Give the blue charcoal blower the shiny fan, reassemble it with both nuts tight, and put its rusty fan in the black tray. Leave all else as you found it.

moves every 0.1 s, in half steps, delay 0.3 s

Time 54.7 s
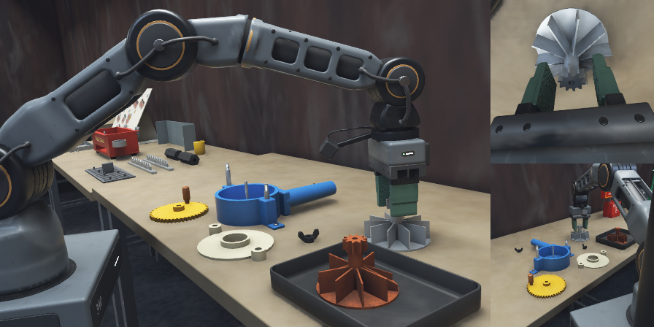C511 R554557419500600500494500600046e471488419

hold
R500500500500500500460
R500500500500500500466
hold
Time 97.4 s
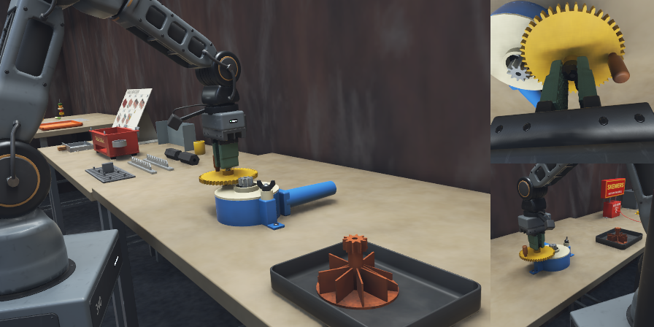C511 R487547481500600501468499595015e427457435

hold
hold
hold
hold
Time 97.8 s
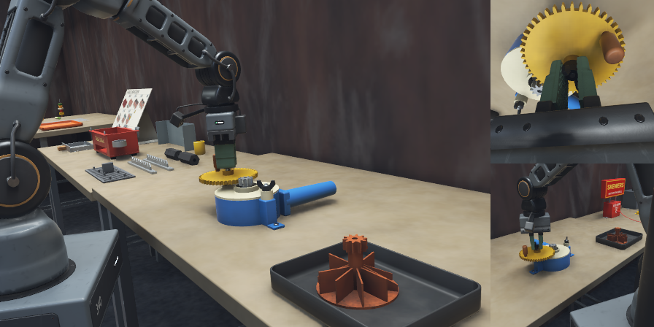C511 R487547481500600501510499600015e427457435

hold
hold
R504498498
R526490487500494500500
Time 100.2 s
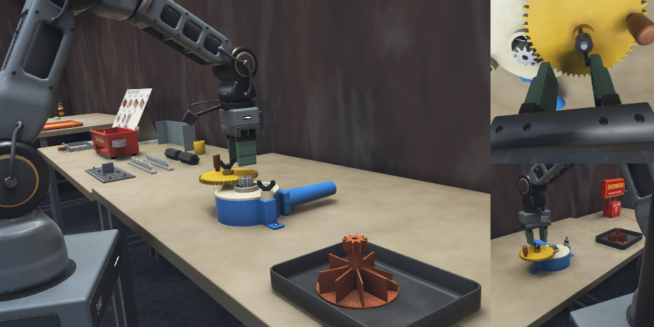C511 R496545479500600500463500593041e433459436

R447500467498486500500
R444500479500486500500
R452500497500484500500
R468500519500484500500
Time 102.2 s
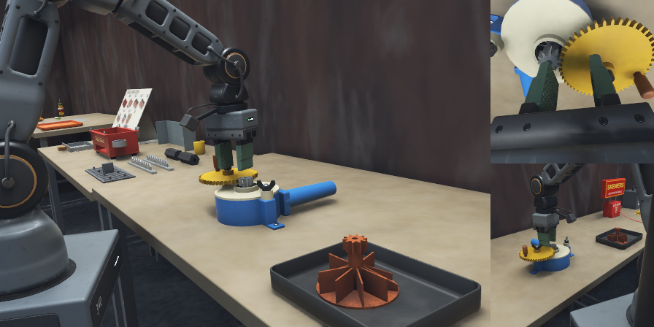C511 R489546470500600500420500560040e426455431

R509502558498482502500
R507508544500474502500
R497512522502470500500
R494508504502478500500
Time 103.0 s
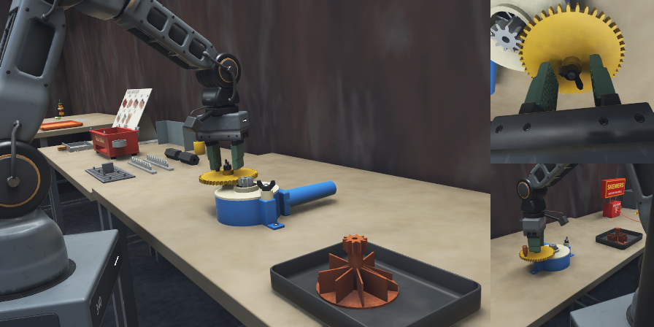C511 R487548482500600500407500536040e428457436

R500500500
hold
hold
hold
hold
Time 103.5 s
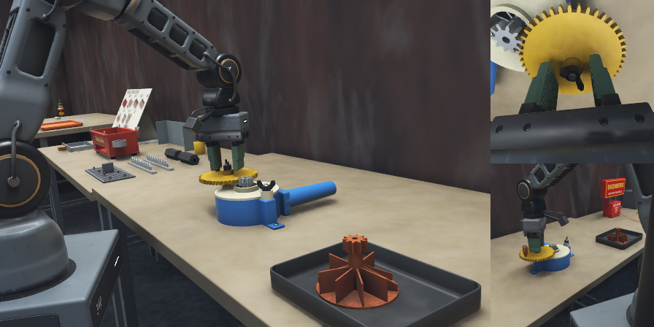C511 R487548481500600500407500536036e428457436

hold
hold
R500498500500508500500
R500500500500544500500
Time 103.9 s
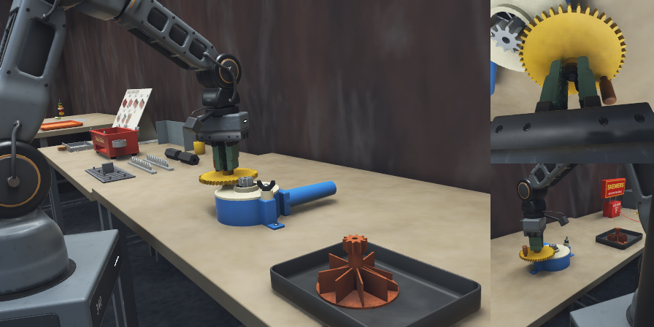C511 R487548481500600500407500536015e428457436

R500500500500582500500
R502500500500602500500
R502500500500598500500
R502500500500564500500
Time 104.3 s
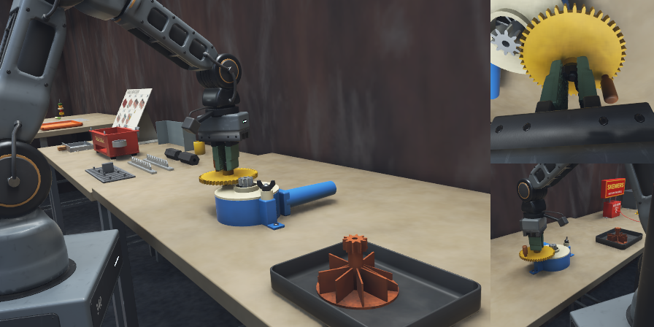C511 R487548481500600500417500555015e428457436

hold
hold
hold
R500500498500506500518
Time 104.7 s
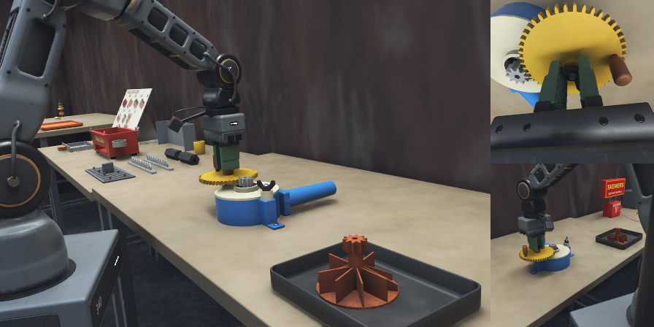C511 R487548481500600500457500590019e428457436

hold
hold
hold
hold
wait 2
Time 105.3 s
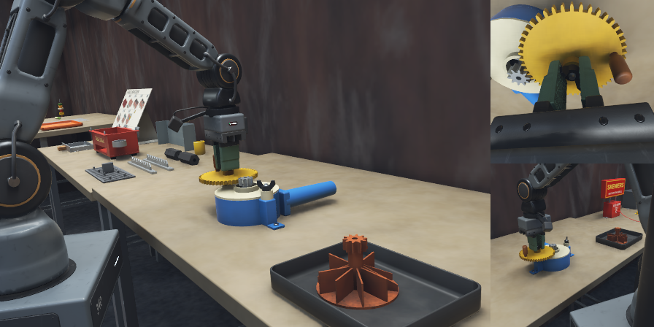C511 R487548481500600500458500591028e428457436

R500498502
R498484502
R498458500
R496434496500500498540
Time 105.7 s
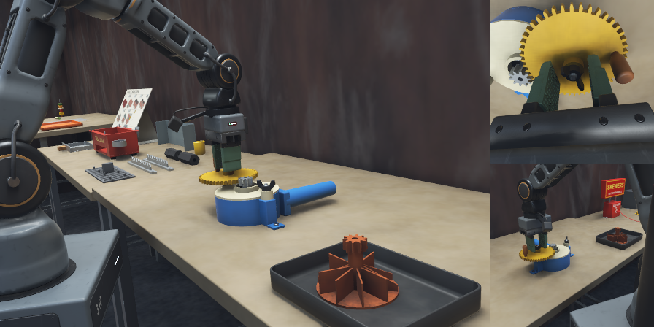C511 R487548481500600500459500591037e428457436

R488420488500500500540
R471422477500500500540
R451434461500500500540
R435454447500500500540
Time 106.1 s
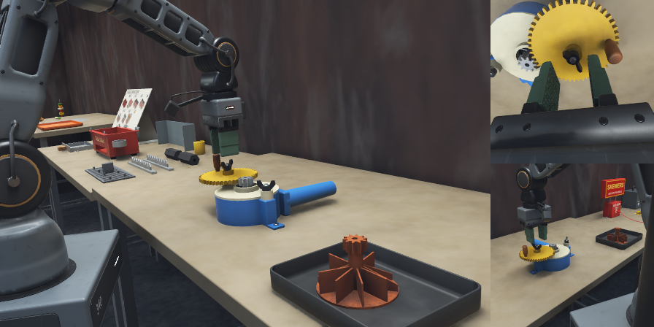C511 R486536480500600500459500591037e423455432

R427472442500500500540
R433486446500500502533
R447494457
R467500473
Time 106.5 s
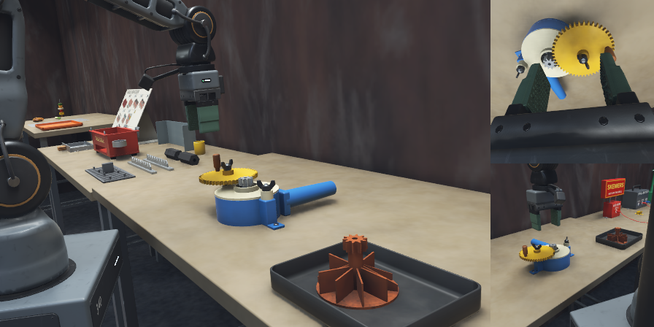C511 R473525471501600501459500591070e408452420

R486502488498500500500
hold
hold
hold
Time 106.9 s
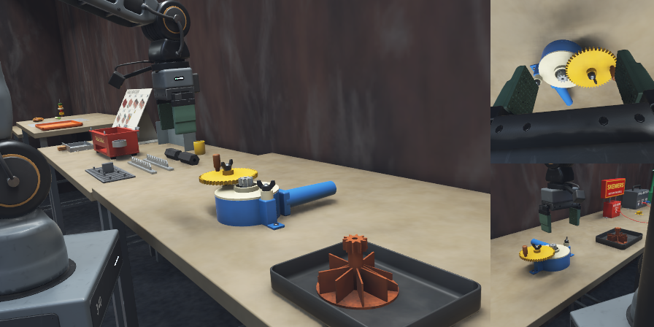C511 R465524464500600500459500591094e401452414

hold
hold
hold
hold
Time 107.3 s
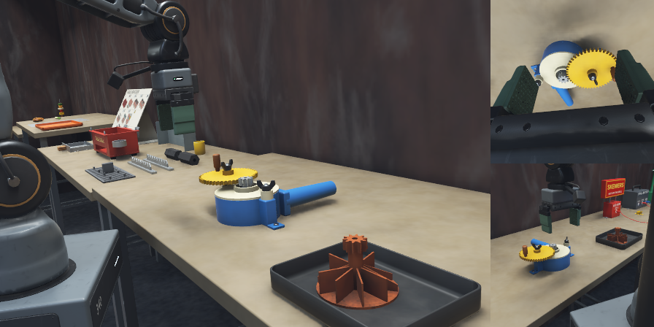C511 R465524464500600500459500591094e401452414

hold
hold
hold
hold
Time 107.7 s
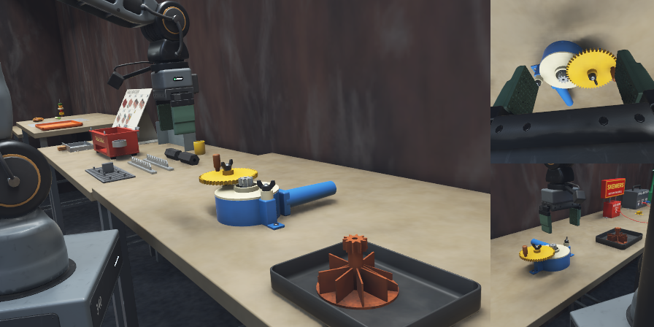C511 R465524464500600500459500591094e401452414

done
